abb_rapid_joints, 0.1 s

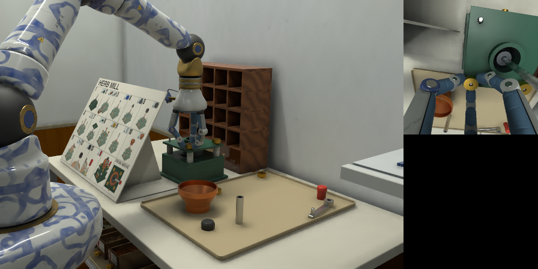R joints -44 40 -39 90 27 60 18, 543 154 941, 0 -1 -100, 94 -34 0, 23, tips 0 -19 147, 17 9 147, -16 10 147. Torso joints 527. Base. Camera -52 -717 1219, 57 79 -23, 81 -59 1
MoveAbsJ [-44.2,40.1,-38.8,89.8,27.4,60.1,17.6], vmax, fine, tool0;
g_MoveTo 22.8;
Set_thumb [0.0,-19.2,146.7];
Set_index [17.5,9.3,146.8];
Set_middle [-16.5,9.8,147.0];
Set_torso [526.9];
Set_base [0.0,0.0,0.0];

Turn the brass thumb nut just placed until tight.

MoveAbsJ [-48.0,42.5,-45.4,89.6,32.7,62.2,40.5], vmax, fine, tool0;
g_MoveTo 5.2;
Set_thumb [0.0,-6.2,139.7];
Set_index [-0.5,0.3,135.8];
Set_middle [0.5,-0.2,135.9];
Set_torso [526.1];
Set_base [0.0,0.2,0.0];
